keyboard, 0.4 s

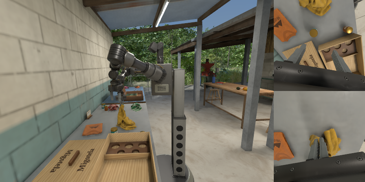R -188 418 1339, 0 100 0, 96 0 27, 4. L -188 264 1033, 0 100 1, 81 1 -58, 75. Base. Camera 602, -1 19 98, 100 5 0

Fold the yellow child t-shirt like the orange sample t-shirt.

R> a3 r41 w42 e3 x4
